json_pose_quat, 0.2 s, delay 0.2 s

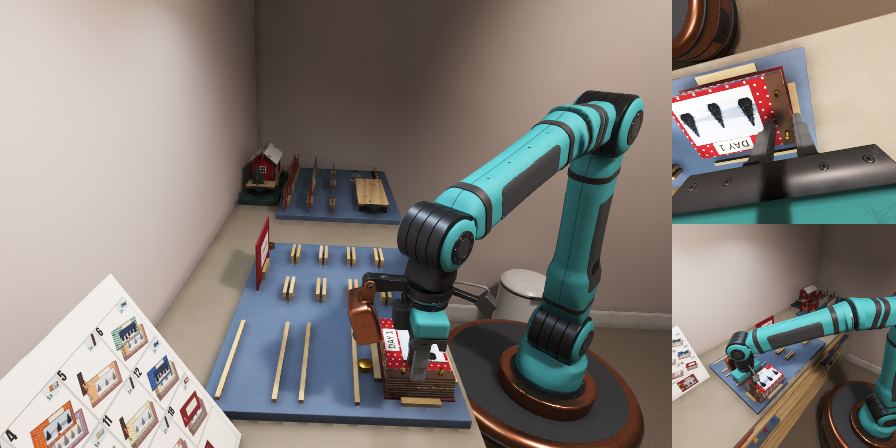R 456 -546 77, 0 0 -100, 100 -8 0, 24. Base. Camera 969 -741 532, -92 10 -38, 9 99 5
{"arm": {"position": [0.456, -0.546, 0.077], "rotation": [0.000, -0.736, -0.677, -0.001], "gripper": 0.024}, "base": [0.000, 0.000, 0.000]}

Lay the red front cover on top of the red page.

{"arm": {"position": [0.434, -0.565, 0.140], "rotation": [-0.026, -0.705, -0.709, -0.025]}}
